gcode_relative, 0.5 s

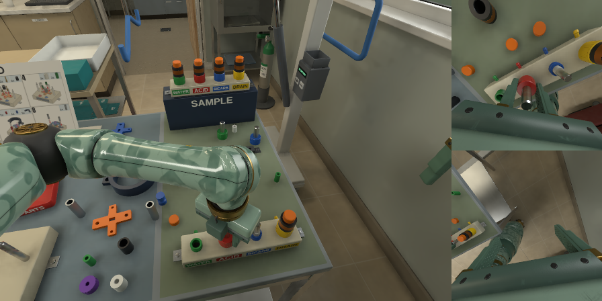R 405 -369 1079, 0 0 -100, -1 -100 0, 110. L 352 22 911, 0 0 -100, -45 -89 0, 35. Base. Head 5 45. Camera 152 7 1363, 70 6 -71, 9 -100 0

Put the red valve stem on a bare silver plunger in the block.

T2 G91 G1 X0.6 Y-0.9 Z-0.2 A0.0 B-0.5 C-57.1 S24.5
